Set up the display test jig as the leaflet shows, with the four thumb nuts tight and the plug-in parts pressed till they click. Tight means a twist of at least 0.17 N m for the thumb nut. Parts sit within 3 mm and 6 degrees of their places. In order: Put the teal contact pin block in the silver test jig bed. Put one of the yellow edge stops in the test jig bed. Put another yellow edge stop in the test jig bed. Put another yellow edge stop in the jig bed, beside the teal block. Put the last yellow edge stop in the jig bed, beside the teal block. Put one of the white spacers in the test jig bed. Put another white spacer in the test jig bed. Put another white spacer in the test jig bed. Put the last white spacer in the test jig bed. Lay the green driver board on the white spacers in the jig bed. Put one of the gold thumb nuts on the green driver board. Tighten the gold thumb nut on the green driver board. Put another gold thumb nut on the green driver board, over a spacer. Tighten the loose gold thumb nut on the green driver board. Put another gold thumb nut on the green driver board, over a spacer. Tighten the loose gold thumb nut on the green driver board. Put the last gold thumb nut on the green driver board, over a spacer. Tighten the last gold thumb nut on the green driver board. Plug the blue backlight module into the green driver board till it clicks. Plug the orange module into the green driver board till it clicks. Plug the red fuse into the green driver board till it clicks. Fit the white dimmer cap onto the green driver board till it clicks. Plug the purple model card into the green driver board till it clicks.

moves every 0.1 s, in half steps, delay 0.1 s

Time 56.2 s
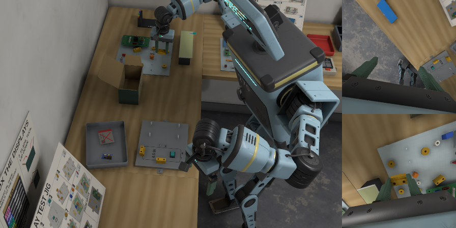C546 R498840689499600500401499513039e561766725 L534787458500600500446500584110e607754449

R492500389499498498500
R491500390497498500500
R494500390498498501500
R494500390500498500500
R495500389500498500500
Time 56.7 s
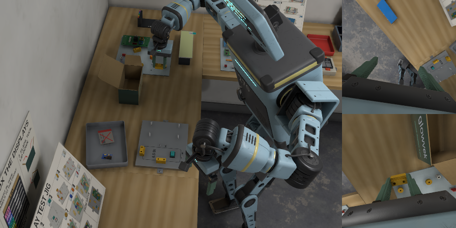C546 R496840659499600500401499511039e540772717 L534787458500600500446500584110e607754449

R495500389500498500500e413524443
R501500389e417520439
R504498390498498501500e421520431
R509500390e426524424
R509500390500498500500e428520417
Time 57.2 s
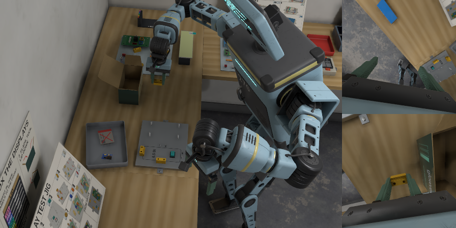C546 R496840630499600500400499510039e519778700 L534787458500600500446500584110e607754449

R509500390500496500500e432518411
R509500390e438516405
R509500390
R511500392
R511498389497498500500
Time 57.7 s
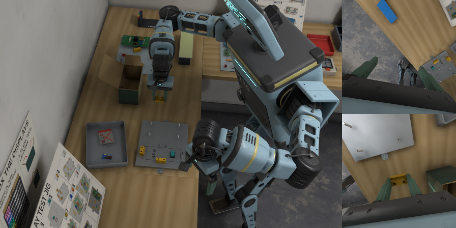C546 R499840600499600501400499508039e503783673 L534787458500600500446500584110e607754449

R511498389
R512500390500498500500
R511500392500498500500
R511502392e494498390
R510506394498498501500
